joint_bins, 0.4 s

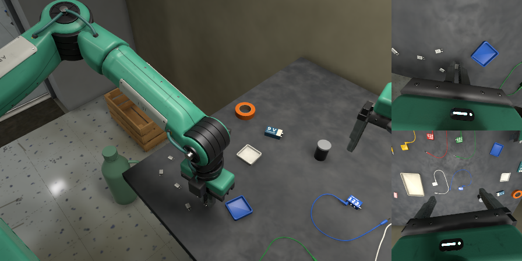R joints 123 54 -110 93 -71 97 -143, 591 -362 1073, 0 0 -100, 0 100 0, 110. L joints 99 6 -108 101 -85 71 93, 473 -81 829, 0 0 -100, 1 -100 0, 10. Torso joints 539. Camera 165 -330 1497, 51 45 -73, 62 -78 -5

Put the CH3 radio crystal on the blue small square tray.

128 128 128 128 128 128 128 255 124 108 136 93 134 138 60 18 128
